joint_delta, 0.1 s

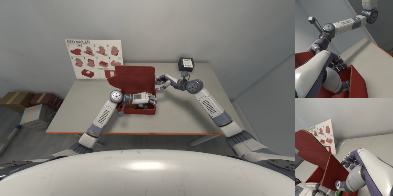R joints 21 34 -29 106 71 -45 40, 533 -54 938, -11 86 -50, 99 14 1, 46, tips 14 15 125, 21 77 126, 4 77 126, -13 78 121, -28 80 109. L joints 11 17 -25 104 80 -66 -60, 427 -25 858, 4 -56 -83, -8 82 -56, 36, tips 15 -21 124, 21 -72 125, 4 -73 125, -12 -73 122, -28 -75 109. Torso joints 706. Base. Head 0 56. Camera 118 1 1406, 56 0 -83, 0 -100 0

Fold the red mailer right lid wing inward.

R527469483479471493520503t502497500i500500500m500500500r500500500l500500500 L505497490486486496507499t500500500i500499500m500503502r500500500l500500500 B500500500 E500500
